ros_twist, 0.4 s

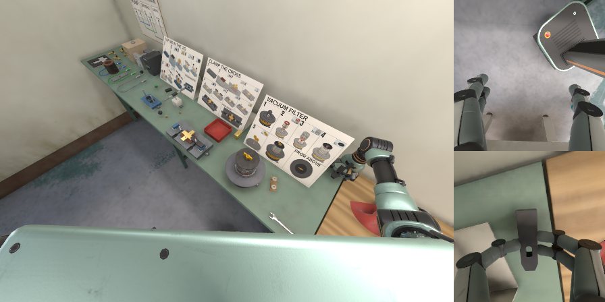R 462 -555 894, 0 0 -100, -78 -63 0, 21, tips 0 -20 129, 12 17 131, -12 17 130. L 109 330 832, 0 0 -100, -64 -77 0, 126, tips 0 75 145, 12 -74 147, -12 -74 147. Base. Camera 122 1 1609, 54 2 -84, 3 -100 0

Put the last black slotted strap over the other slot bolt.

right_twist: {linear: {x: -0.048, y: -0.018, z: 0.222}, angular: {x: 0.00, y: 0.00, z: 0.00}}
right_gripper: {position: 0.006}
right_thumb: {thumb_x: 0.000, thumb_y: 0.000, thumb_z: 0.000}
right_index: {index_x: 0.000, index_y: 0.000, index_z: 0.000}
right_middle: {middle_x: 0.000, middle_y: 0.000, middle_z: 0.000}
left_twist: {linear: {x: 0.000, y: 0.000, z: 0.000}, angular: {x: 0.00, y: 0.00, z: 0.00}}
left_gripper: {position: 0.126}
left_thumb: {thumb_x: 0.000, thumb_y: 0.000, thumb_z: 0.000}
left_index: {index_x: 0.000, index_y: 0.000, index_z: 0.000}
left_middle: {middle_x: 0.000, middle_y: 0.000, middle_z: 0.000}
cmd_vel: {linear: {x: 0.000, y: 0.000}, angular: {z: 0.000}}
